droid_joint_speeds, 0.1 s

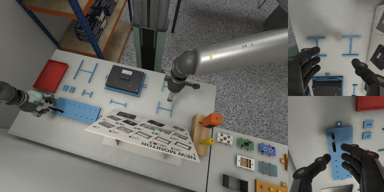R joints 88 38 -123 72 -61 11 -53, 560 -346 131, -10 0 -100, -100 1 10, 21, tips 0 -20 145, 23 19 146, 0 19 146, -23 19 147. L joints 85 47 -125 127 -60 -25 -22, 330 225 130, -1 0 -100, 99 -11 -1, 69, tips 0 44 145, 23 -43 147, 0 -43 147, -23 -43 147. Torso joints 924. Base. Camera 621 170 789, -33 -11 -94, -26 96 -2

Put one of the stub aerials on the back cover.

[-0.16, -0.09, -0.02, -0.18, 0.12, 0.01, -0.04, 0.83, 0.000, 0.000, 0.000, 0.000, 0.000, 0.000, 0.000, 0.000, 0.000, 0.000, 0.000, 0.000, 0.00, 0.00, 0.00, 0.00, 0.00, 0.00, 0.00, 0.45, 0.000, 0.000, 0.000, 0.000, 0.000, 0.000, 0.000, 0.000, 0.000, 0.000, 0.000, 0.000, 0.001, 0.000, 0.000, 0.00]
